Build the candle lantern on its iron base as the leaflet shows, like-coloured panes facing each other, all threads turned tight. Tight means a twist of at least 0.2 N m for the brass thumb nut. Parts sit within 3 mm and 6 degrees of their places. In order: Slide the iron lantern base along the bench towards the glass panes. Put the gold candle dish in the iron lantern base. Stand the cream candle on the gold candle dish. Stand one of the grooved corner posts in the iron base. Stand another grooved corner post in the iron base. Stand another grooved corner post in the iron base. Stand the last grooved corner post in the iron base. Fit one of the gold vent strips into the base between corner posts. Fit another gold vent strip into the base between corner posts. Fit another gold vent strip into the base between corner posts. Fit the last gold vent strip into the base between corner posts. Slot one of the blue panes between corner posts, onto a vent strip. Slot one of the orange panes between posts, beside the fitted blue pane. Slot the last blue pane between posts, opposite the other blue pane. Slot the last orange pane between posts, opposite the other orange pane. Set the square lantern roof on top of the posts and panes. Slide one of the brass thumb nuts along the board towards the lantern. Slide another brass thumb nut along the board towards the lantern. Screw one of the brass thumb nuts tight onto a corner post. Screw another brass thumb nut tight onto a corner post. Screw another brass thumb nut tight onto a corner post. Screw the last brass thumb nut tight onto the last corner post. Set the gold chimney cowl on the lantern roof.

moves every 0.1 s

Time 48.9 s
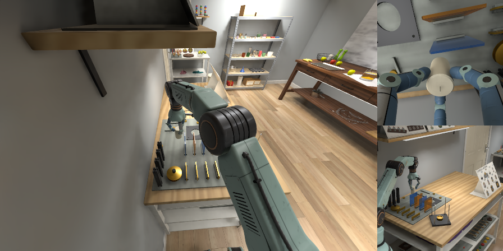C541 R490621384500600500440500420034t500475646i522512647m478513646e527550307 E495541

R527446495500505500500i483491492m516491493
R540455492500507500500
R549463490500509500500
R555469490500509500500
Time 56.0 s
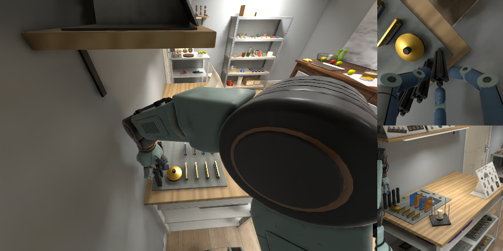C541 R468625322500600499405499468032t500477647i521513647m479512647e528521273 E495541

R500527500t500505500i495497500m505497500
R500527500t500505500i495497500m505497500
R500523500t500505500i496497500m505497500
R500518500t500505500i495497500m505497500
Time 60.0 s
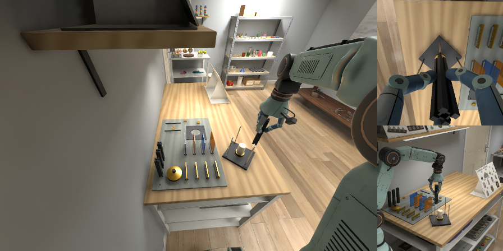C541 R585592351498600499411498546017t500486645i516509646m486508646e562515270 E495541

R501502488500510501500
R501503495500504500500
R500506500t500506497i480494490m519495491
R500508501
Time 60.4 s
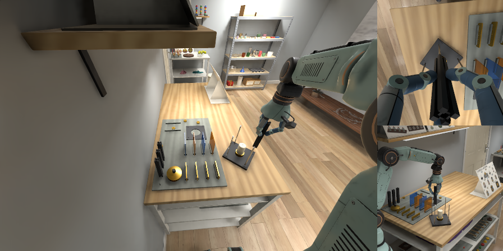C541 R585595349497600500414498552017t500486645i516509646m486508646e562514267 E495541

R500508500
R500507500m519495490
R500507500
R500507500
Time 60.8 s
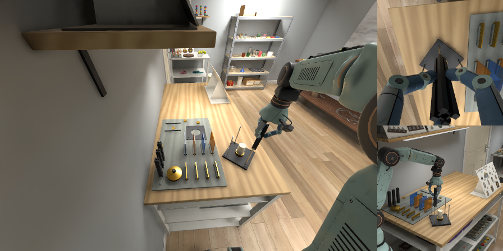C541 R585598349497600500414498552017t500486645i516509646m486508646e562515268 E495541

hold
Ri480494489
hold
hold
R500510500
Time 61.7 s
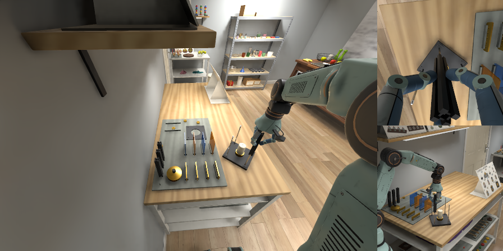C541 R585612349497600500414498552017t500486645i516509646m486508646e563516272 E495541

R500532500
R499532500
R499533501
R499532501
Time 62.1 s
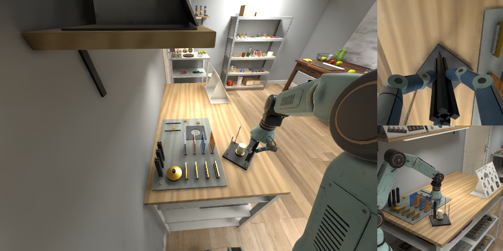C541 R585626349497600499414498552017t500485645i516509646m486508646e564519277 E495541

R499528501t501505498i479495489m519496490
R499521502
R500515502t501505498m518496491
R500510500t501505498m518496491
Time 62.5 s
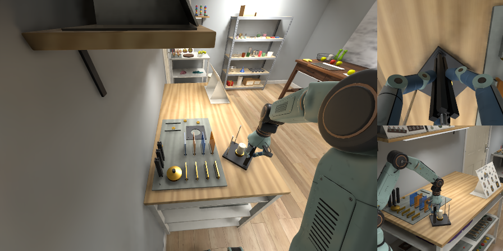C541 R585635350497600499414498552017t500485645i517508646m487508646e566522282 E495541

R500508499
Rt501505498
Rt501505498m518497491
Rt501505498
Rt501505498
R499501500t501504499i485495493m513496494
R500500500t500501499i494499498m505499498
R500499500t500499500i501501500m499501500
Rt500497500i503502500m498502500
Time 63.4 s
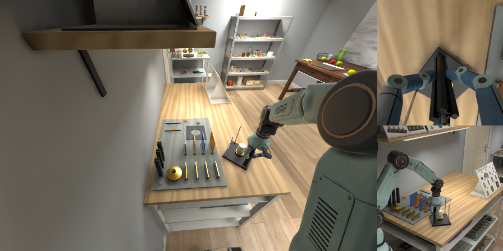C541 R585636349497600500414498552019t500484646i517509646m485509646e566522282 E495541

R500498500t500495500i504503500m496503500
R499488500t500490500i507505500m492505500
R499475500t500492501i505504500
R500461500t500494501i502502500
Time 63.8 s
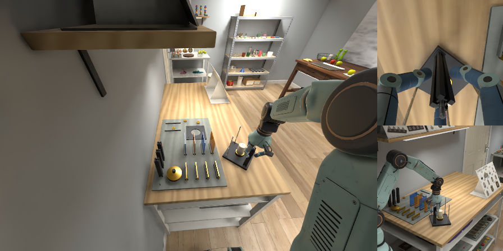C541 R585630349497600500414498552035t500476646i523513646m479513646e565520279 E495541

R497452499500499500500t500497500i501501500
R481452497500496500500t500498500
R462462495500492500500
R449474494500489500500
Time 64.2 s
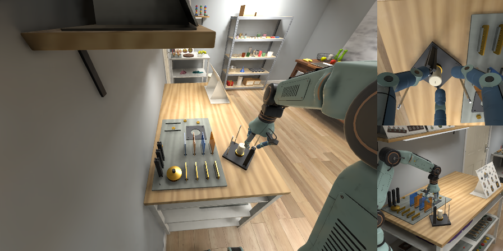C541 R576611348498600500411498546039t500473646i524514646m476514646e560515269 E495541

R442485493500488500500
R438492492499487500500
R437495492500486500500
R438498492500487501500
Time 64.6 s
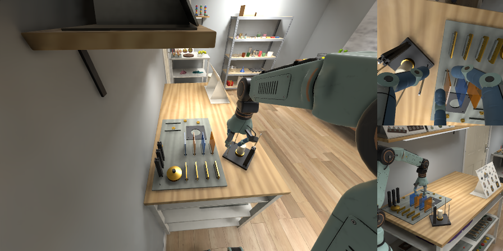C541 R551606345499600500404499529039t500473646i524514646m476514646e555513263 E495541

R437500492500487501500
R437502492500486501500
R438503493500486500500
R439504493500487500500
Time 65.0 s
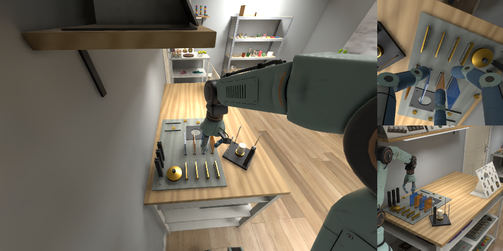C541 R524607342500600500400500509039t500473646i524514646m476514646e551513264 E495541

R438505492500487501500
R437506492500487501500
R438507493500487501500
R439509493500487501500
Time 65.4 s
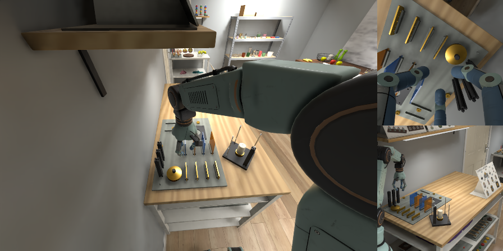C541 R498609338500600500401500490039t500473646i524514646m476514646e543516269 E495541

R438510493500487501500
R442512493500488500500
R448514494500489500500
R463516496500492501500
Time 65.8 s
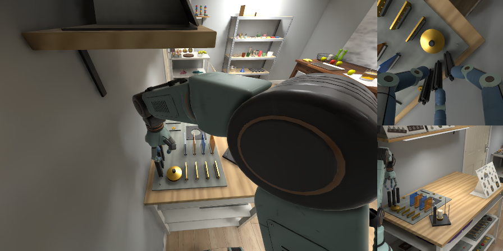C541 R473613335501600500404501472039t500473646i524514646m476514646e530522276 E495541

R479515497500495501500
R491509499
hold
R500501500
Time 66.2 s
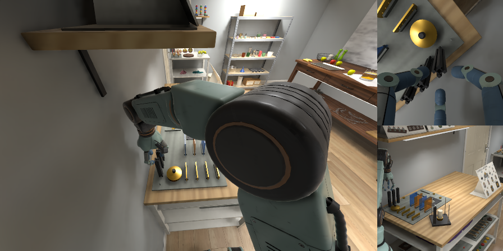C541 R467617334501600500405501468039t500473646i524514646m476514646e526525277 E495541

hold
R500501500
R501508501499500501500
R501517501t500504500i496498500m504498500
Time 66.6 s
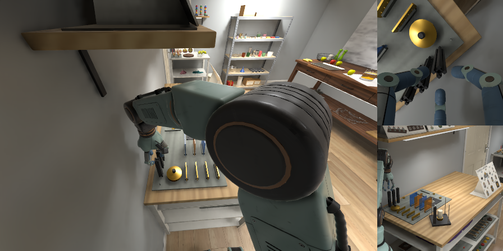C541 R467619334500600500405500468039t500473646i524514646m476514646e526525278 E495541

R501524501499500501500
R500527500t500504500i496498500m504498500
R500528500t500504500i496498500m504497500
R500527500t500504500i496498500m504497500
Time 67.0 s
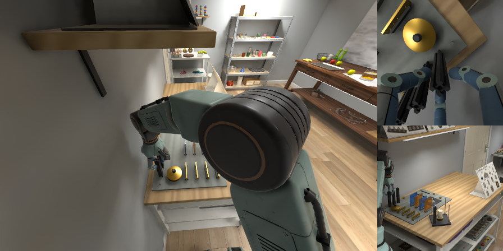C541 R468630334499600499405499468030t500477646i520512646m480512646e524528281 E495541

R500523500t500504500i496498500
R500518500t500504500i496497500m504498500
R500509500t500504500i496497500m504498500
Rt500499500i496497500m500500501
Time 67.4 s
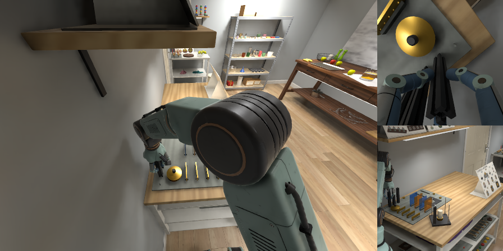C541 R468637334499600499405499468022t500481647i516509647m483510647e522530283 E495541

Rt500503499i496498498m504497498
R500499500t500508496i490495494m511494494
R500489500t500512494i487493492m515491491
R502475501t500509496i490495495m512493494
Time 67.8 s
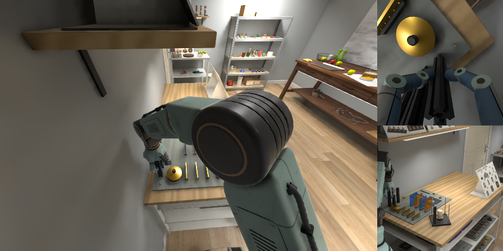C541 R468636334499600499405499468019t500482646i514508646m484509646e523529282 E495541

R509461503500502500500
R519455507500504500500
R535459512500507500500t500509496i489494494m513492493
R548467517500510500500t500510495i487494493m515491491
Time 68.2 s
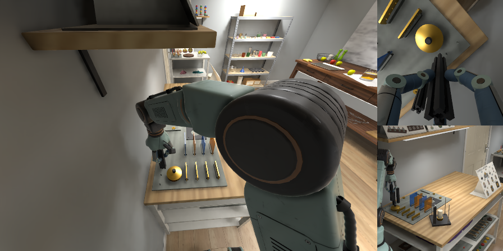C541 R476619338499600500404499474019t500482646i514508646m484509646e531523278 E495541

R554473520500512500500t500512494i486493492m516490490
R556476521500513499500t500512495
R556479521500513499500
R557480522500513499500m516490491
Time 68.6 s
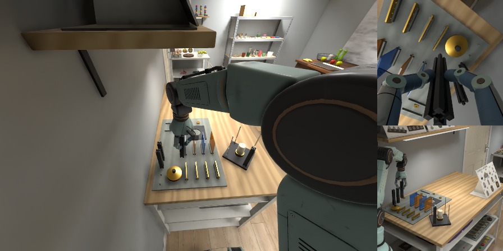C541 R500608346498600500400498492018t500483646i514508646m484509646e542519274 E495541

R558481522500512499500
R558482521500512499500
R558484521500513499500
R558484522500513499500
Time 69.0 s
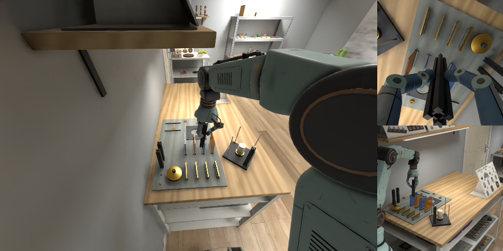C541 R525600356498600500401498511018t500483646i514508646m484509646e549518274 E495541

R559485523500513499500
R558487522500513499500
R556489521500513499500
R551491519500511499500
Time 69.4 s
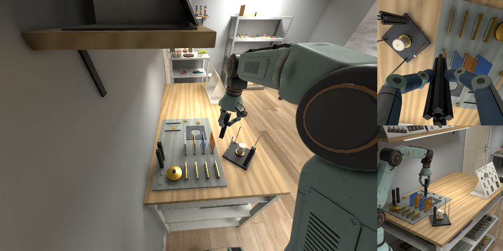C541 R550594365498600500405498530018t500483646i514508645m484509646e555520279 E495541

R539496515500508499500
R526499510500506499500
R513500505
R504500501500501500500
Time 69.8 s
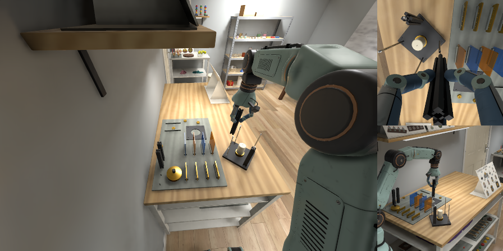C541 R563593370499600500408499539018t500483646i514508645m484509646e558522283 E495541

hold
hold
R499500494500500497500
R499499488500500496500
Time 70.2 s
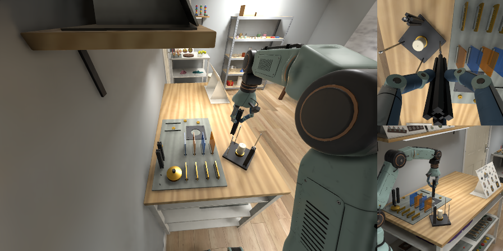C541 R563593369500600499408500539018t500483646i514508645m484509646e558522282 E495541

R499500491i486494493
R500502497
R500505500
R500507500
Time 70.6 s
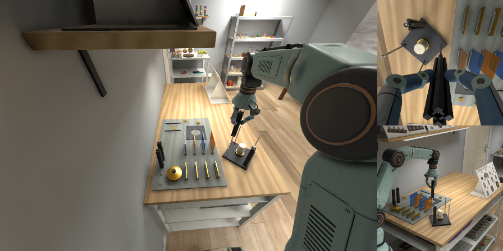C541 R563594366502600500408502539018t500483646i514508646m484509646e558520280 E495541

R500508500
R500508500
R500508500
R500507500
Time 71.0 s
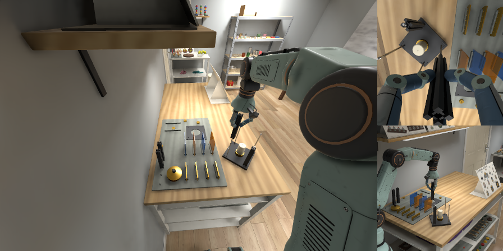C541 R563598366502600499408502539018t500483646i514508646m484509646e558521281 E495541

hold
hold
Rt499512494i487494493m515489490
hold
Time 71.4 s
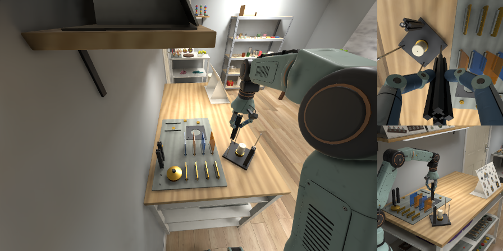C541 R563599367502600500408502539018t500483646i514508646m484509646e558521281 E495541

R500502500
R500510500
R500520500
R500528500
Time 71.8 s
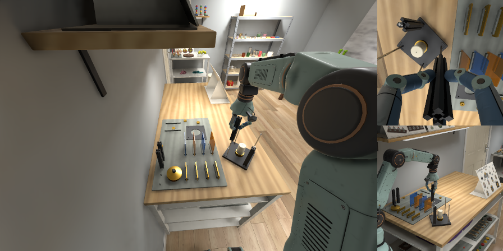C541 R563603367502600499408502539018t500483646i514509645m484508646e558521282 E495541

R500532500
R500533500
R500533500
R500532500
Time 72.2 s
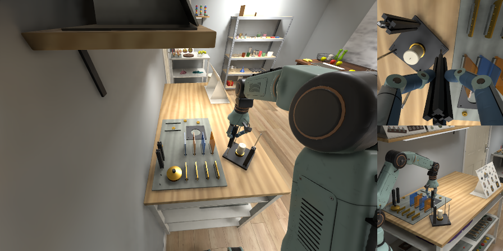C541 R563617366502600499408502539018t500483646i514509645m484508646e558524286 E495541

R500533501501500500500
R501531501
R501528501
R501522501
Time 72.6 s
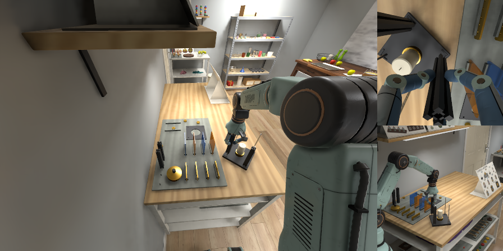C541 R563631367502600500408502539018t500483646i514508645m484508646e558527290 E495541

R501515501
R500510500
R499507500
R499504501
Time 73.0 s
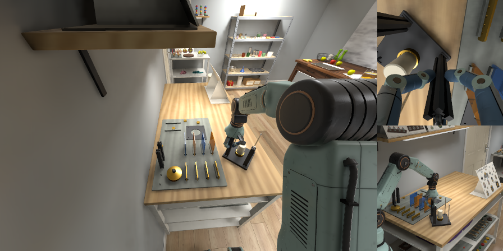C541 R563636366502600500408502539018t500483646i514508645m484508646e558528292 E495541

hold
Rt499512494i488494494m516490491
hold
Rt499509496i491496496m512492494
Rt500503499i497499499m504497498
R499500501t500499500i501501500m499500500
Rt500497500i503502500m497502500
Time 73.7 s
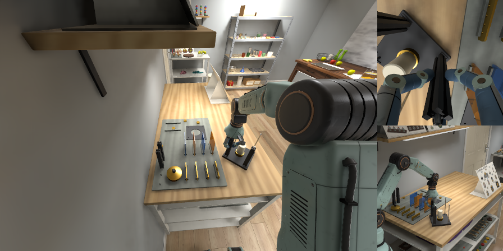C541 R562636367502600500408502539021t500481646i516509646m483509646e558528292 E495541

R500498500t500495500i504503500m496503500
R500488500t500493500i507505500m493505500
R500476500t500493500i506504501m495503501
R500462500t500496500
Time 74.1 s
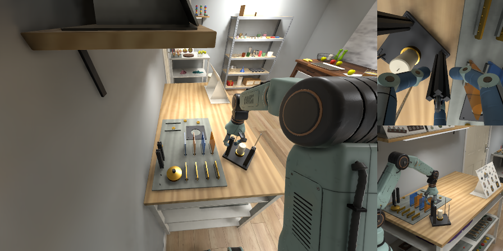C541 R562629367502600500408502539036t500473646i522513646m477513646e558527290 E495541

R498453499i503501501m498501501
R489451497500498500500m499501500
R478456495499495500500
R461472492499491500500
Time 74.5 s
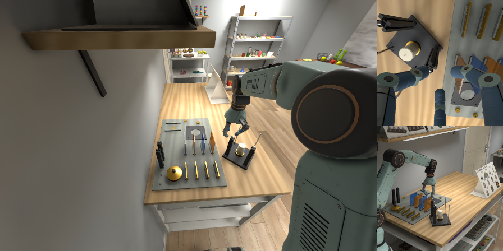C541 R555609365502600500406502534039t500473646i524513647m476514647e556522283 E495541

R447487490499488500500
R442497489499487500500
R440499489500487501500
R441501488500487501500
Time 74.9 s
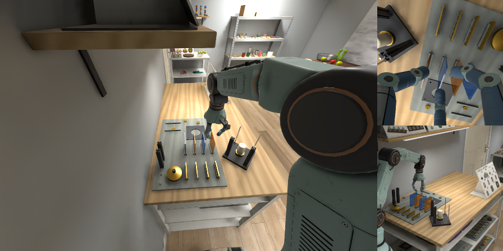C541 R530608360502600500401502515039t500473646i524513647m476514647e550520279 E495541

R440502487500487501500
R441503488499488501500
R440503489499487501500
R441505489500487501500
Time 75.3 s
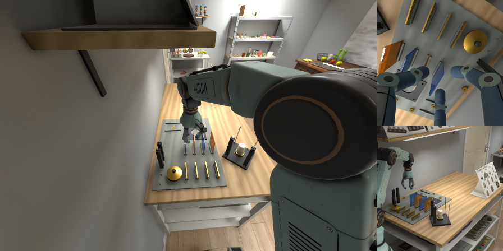C541 R504609355502600500400502496039t500473646i524513647m476514647e542522280 E495541

R442505488500487502500
R441507487500487502500
R442508488500488501500
R447510490499489501500
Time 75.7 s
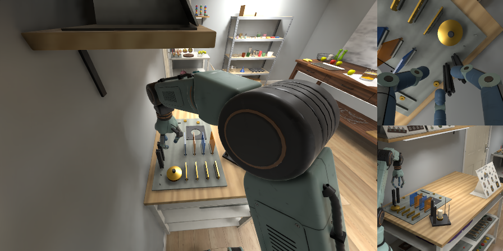C541 R479612349501600500403501477039t500473646i524513647m476514647e531526282 E495541

R454511491499490501500
R468513494500493501500
R482513497501496501500
R493509498
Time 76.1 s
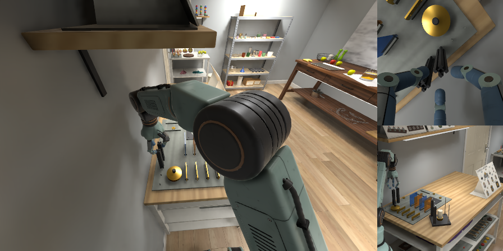C541 R467617347501600500405501468039t500473646i524513647m476514647e523531285 E495541

hold
hold
R500500501
hold
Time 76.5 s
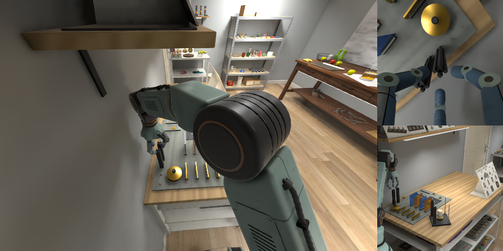C541 R467617347500600501405501468039t500473646i524513647m476514647e523531285 E495541

R500502500
R501509500499499501500
R501517500t500504500i496498500m504498500
R500523500
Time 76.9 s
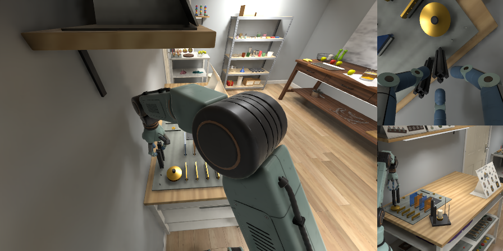C541 R467622347500600500405500468036t500474646i522513647m477513647e522532286 E495541

R499526500t500504500i495498500m504498500
R500528500t500504500i495498500m504497500
R500527500t500504500i496497500m504497500
R500523499t500504500i496497500m504498500
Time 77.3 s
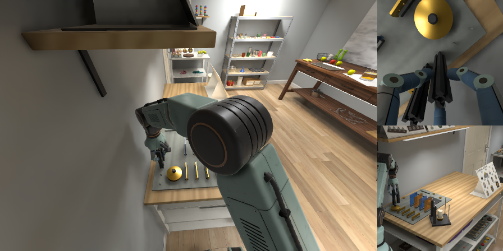C541 R467634347500600499405500468025t500479646i517510647m482510647e520535288 E495541

R500516500t500504500i496497500m505498500
R500510500t500504500i495497500m505498500
Rt500501499i497498498m503498498
Rt500506497i491495495m509494495
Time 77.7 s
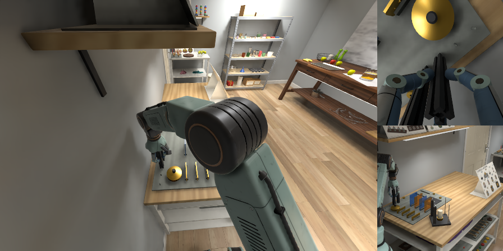C541 R467638347500600500405500468021t500481646i515508647m484510647e519536289 E495541

R500498500t500511495i485492491m515491491
R500488500t500512495i484492491m516490491
R502476500
R509464502499501500500t500511495
